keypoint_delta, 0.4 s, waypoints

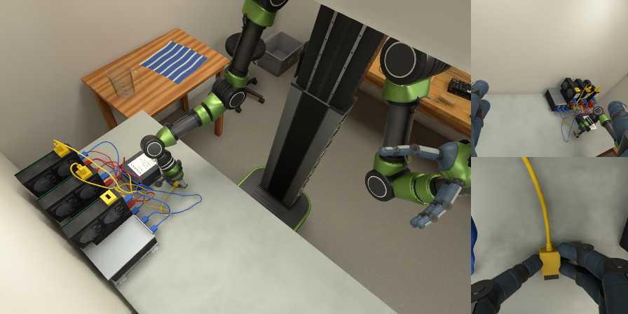R -166 1058 562, 4 100 7, -83 -1 56, 15, tips 0 -15 144, 12 17 146, -12 16 146. L 365 468 262, -91 29 -29, -38 -34 86, 126, tips 0 75 145, 12 -74 147, -12 -74 147. Base. Camera 1934, 6 83 55, 100 -7 0

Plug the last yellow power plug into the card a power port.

R501475499488500510513501493t500531482i500474488m500471486 L500500500 B500500500
